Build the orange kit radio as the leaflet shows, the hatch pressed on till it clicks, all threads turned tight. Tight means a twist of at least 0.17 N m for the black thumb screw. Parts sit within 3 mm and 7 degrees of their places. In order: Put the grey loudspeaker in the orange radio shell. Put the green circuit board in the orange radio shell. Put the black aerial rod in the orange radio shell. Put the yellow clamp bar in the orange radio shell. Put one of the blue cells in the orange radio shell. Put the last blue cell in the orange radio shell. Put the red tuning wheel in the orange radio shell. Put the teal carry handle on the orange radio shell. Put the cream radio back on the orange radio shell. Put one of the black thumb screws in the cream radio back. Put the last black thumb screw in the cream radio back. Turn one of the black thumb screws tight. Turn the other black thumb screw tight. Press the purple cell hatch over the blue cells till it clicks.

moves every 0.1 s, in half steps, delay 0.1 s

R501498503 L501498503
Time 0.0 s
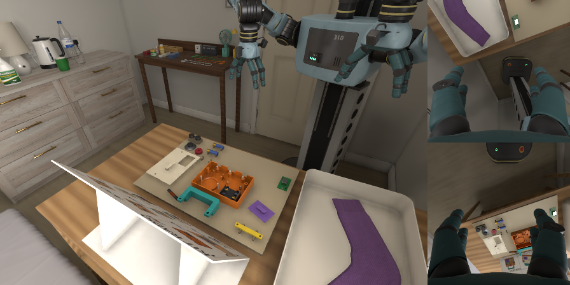C536 R527569453500600500561500420112t519434631i519566631m481566631r481434631e528509530 L592548384500600500439500579112t519566631i519434631m481434631r481566631e667511388

B503499502
B510495508
B520490516
B529485525
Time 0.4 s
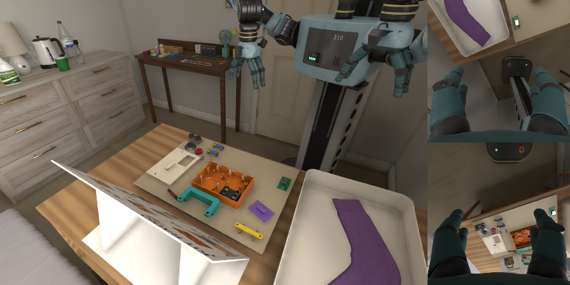C536 R525568451500600500562500421112t519434631i519566631m481566631r481434631e526509528 L592548383499600500438500579112t519566631i519434631m481434631r481566631e666511388

B538481531
B545478537
L499500502 B551476541
B554475544
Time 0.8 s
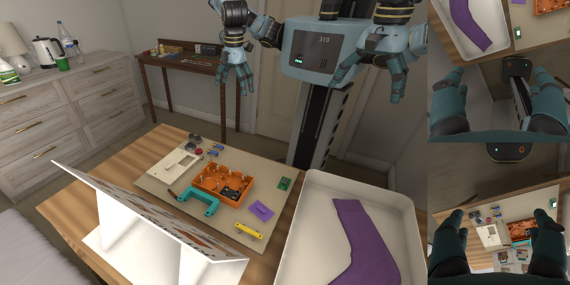C536 R511569436500600500569500428112t519434631i519566631m481566631r481434631e507509515 L585548375500600500431500572112t519566631i519434631m481434631r481566631e659511388

B556475545
B555475545
B552475543
B548477539
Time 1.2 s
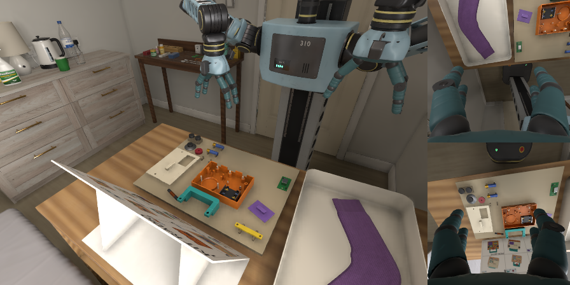C536 R496569414500600500578500438112t519434631i519566631m481566631r481434631e482509492 L577548363500600500422500562112t519566631i519434631m481434631r481566631e650511386

B542480534
R503498503 B534484528
B525488521
B515492513
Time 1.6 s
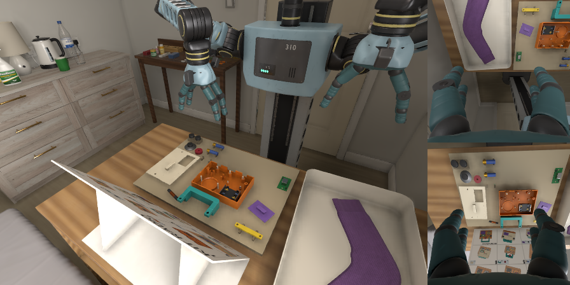C536 R487569397500600500584500446112t519434631i519566631m481566631r481434631e464509471 L572548354500600500416500554112t519566631i519434631m481434631r481566631e642511383

B506497505
hold
hold
hold
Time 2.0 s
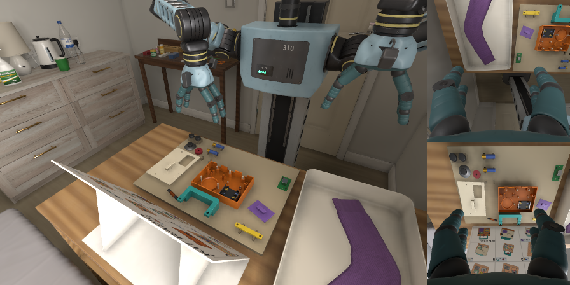C536 R486569395500600500585500447112t519434631i519566631m481566631r481434631e460509467 L572548353500600500415500553112t519566631i519434631m481434631r481566631e641511383

hold
hold
hold
hold
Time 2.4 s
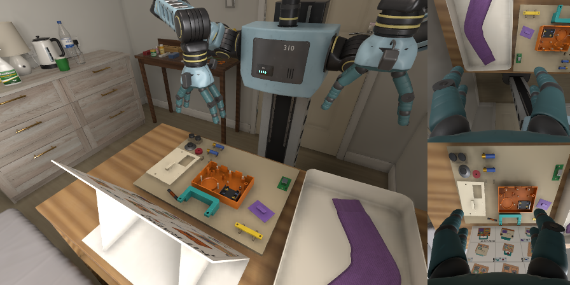C536 R486569394500600500585500447112t519434631i519566631m481566631r481434631e461509466 L572548353500600500415500553112t519566631i519434631m481434631r481566631e641511383

hold
hold
hold
R498504506500498500500t500507500i500493500m500493500r500507500 L497512508503500499500t500493500i500507500m500507500r500493500
R496508511497496501500t500512500i500488500m500488500r500512500 L492528516505500498500t500488500i500512500m500512500r500488500
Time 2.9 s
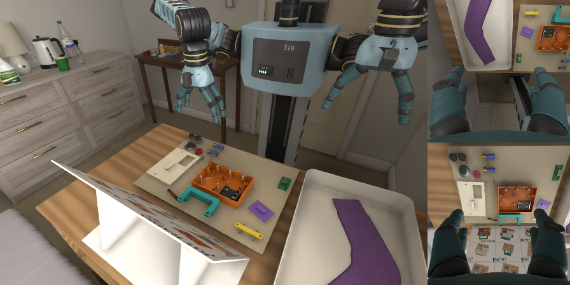C536 R486569394500600500585500447112t519434631i519566631m481566631r481434631e461509466 L572548353500600500415500553112t519566631i519434631m481434631r481566631e641511383

R492520523495492502500t500511500i500489500m500489500r500511500 L484560530511500493500t500488500i500512500m500512500r500488500
R486532533492488505500t500511499i500489499m500489499r500511499 L476588542514500490500t500489500i500511500m500511500r500489500
R479548546489484507500t500511500i500489500m500489500r500511500 L467612556520500486500t500489500i500511500m500511500r500489500
R472560558485478507500t500511500i500489500m500489500r500511500 L460626566525498484500t500489500i500511500m500511500r500489500
